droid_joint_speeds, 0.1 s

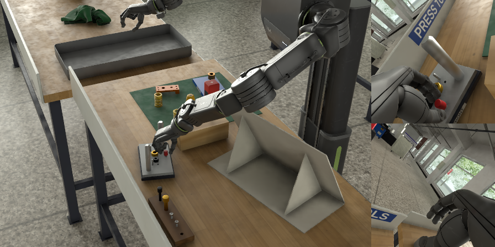R joints 96 87 -112 119 16 -56 89, 523 -448 294, 39 -19 -90, 81 -39 44, 29, tips 12 19 105, 20 60 106, 5 59 106, -8 34 56, -17 33 50. L joints 75 24 -121 87 26 -32 78, 523 35 46, 1 -1 -100, -85 52 -2, 19, tips 13 -23 105, 20 -55 106, 5 -55 106, -8 -34 54, -18 -33 49. Torso joints 897. Base. Camera 873 1370 1093, -25 -79 -56, -95 31 -1

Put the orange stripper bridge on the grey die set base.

[0.14, 0.20, 0.12, 0.08, 0.39, 0.25, -0.55, 0.64, 0.000, 0.000, 0.000, 0.000, 0.000, 0.000, 0.000, 0.000, 0.000, 0.000, 0.000, 0.000, 0.000, 0.000, 0.000, 0.21, 0.12, 0.00, 0.32, 0.14, -0.15, -0.05, 0.77, 0.000, 0.000, 0.000, 0.000, 0.000, 0.000, 0.000, 0.000, 0.000, 0.000, 0.000, 0.000, 0.000, 0.000, 0.000, 0.000, 0.000, 0.000, 0.00]
